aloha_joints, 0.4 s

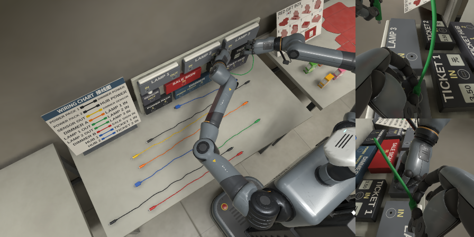R joints 77 96 -76 112 119 -15 -71, 667 -280 325, 78 -2 -63, 20 95 22, 0, tips 17 41 107, 25 63 109, 6 45 63, -14 43 56. L joints 70 17 -59 69 39 -31 -23, 748 -158 258, 76 -8 -64, -7 98 -21, 0, tips 15 -35 108, 25 -56 110, 6 -46 63, -14 -43 56. Torso joints 641. Base. Camera 185 488 1279, 35 -25 -90, -58 -81 0
[1.219, 0.290, -1.026, 1.210, 0.683, -0.547, -0.398, 0.00, 0.015, -0.035, 0.108, 0.025, -0.056, 0.110, 0.006, -0.046, 0.063, -0.014, -0.043, 0.056, 1.347, 1.675, -1.328, 1.958, 2.074, -0.265, -1.231, 0.00, 0.017, 0.041, 0.107, 0.025, 0.063, 0.109, 0.006, 0.045, 0.063, -0.014, 0.043, 0.056, 0.641, 0.000, 0.000, 0.000]

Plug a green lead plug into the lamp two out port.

[1.236, 0.279, -1.033, 1.170, 0.718, -0.529, -0.426, 0.00, 0.022, -0.060, 0.091, 0.023, -0.033, 0.091, 0.006, -0.046, 0.063, -0.014, -0.043, 0.057, 1.343, 1.669, -1.325, 1.949, 2.082, -0.268, -1.241, 0.01, 0.018, 0.047, 0.104, 0.024, 0.057, 0.106, 0.006, 0.045, 0.064, -0.013, 0.042, 0.056, 0.641, 0.000, 0.000, 0.000]
